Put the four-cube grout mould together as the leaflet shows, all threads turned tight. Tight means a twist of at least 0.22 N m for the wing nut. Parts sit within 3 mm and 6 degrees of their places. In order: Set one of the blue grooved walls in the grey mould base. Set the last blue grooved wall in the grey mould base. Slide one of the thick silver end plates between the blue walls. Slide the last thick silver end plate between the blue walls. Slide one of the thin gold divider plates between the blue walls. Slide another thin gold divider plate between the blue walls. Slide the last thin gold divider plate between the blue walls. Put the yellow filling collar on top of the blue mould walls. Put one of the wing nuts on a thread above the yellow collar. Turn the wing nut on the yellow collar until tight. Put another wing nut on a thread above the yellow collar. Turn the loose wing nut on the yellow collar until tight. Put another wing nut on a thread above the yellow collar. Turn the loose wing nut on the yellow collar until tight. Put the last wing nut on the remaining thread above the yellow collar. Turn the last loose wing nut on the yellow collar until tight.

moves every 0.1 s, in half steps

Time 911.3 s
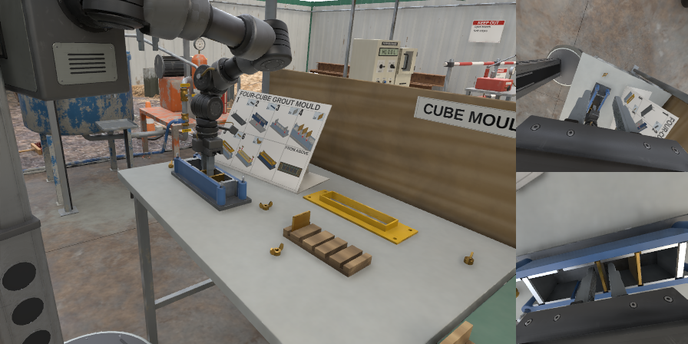C521 R464607510500600500558500419022e507508479 L411517557500600500568500574040e352421561

hold
R500496500
R500484500
R500450500
R503418496500500500506
R510400488
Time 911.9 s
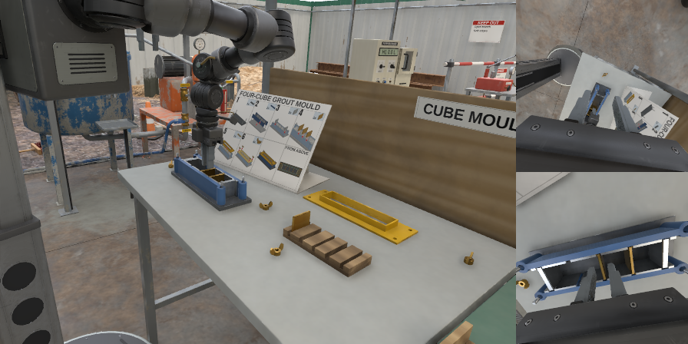C521 R464597510500600500558500419023e508502479 L411517557500600500568500574040e352421561

R525408472
R554432447
R579460423500498500500e568462415
R599484404e580478384
R607496393500496500500e577486367
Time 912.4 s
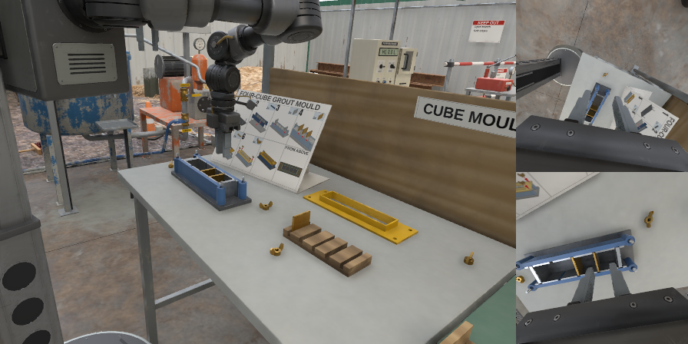C521 R480585494500600501559501419028e521491464 L411517557500600500568500574040e352421561

R609500390e569492354
R607500389498496500500e561492344
R605498391e547488340
R607500391
R609500390500498500500
